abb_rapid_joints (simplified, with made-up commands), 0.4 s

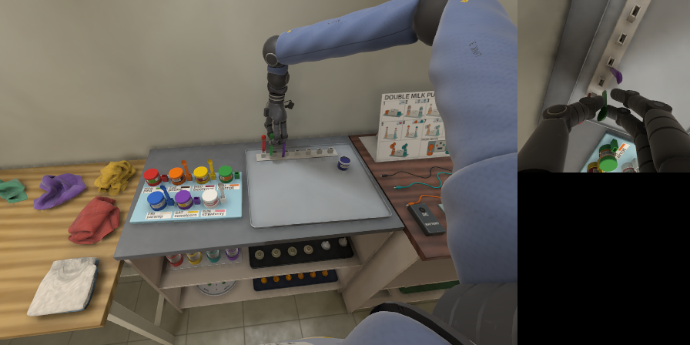R joints 106 34 -124 84 -68 20 -53, 867 -290 115, -6 4 -100, -98 -21 5, 2, tips 0 -10 175, 15 20 178, -15 10 175. Torso joints 764. Base. Head -15 46. Camera 136 -28 720, 67 -18 -72, -26 -97 0
MoveAbsJ [106.3,33.9,-123.7,83.9,-67.6,19.6,-52.8], v10, fine, tool0;
g_MoveTo 2.5;
Set_thumb [0.0,-10.0,175.3];
Set_index [15.2,20.3,177.5];
Set_middle [-15.2,9.6,174.7];
Set_torso [764.0];
Set_base [0.0,0.0,0.0];
Set_head [-15.2,46.0];

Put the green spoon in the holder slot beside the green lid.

MoveAbsJ [106.8,35.2,-120.1,85.2,-70.5,19.3,-38.3], v80, fine, tool0;
g_MoveTo 0.3;
Set_thumb [0.0,-7.7,174.4];
Set_index [15.2,20.2,177.6];
Set_middle [-15.2,5.6,172.8];
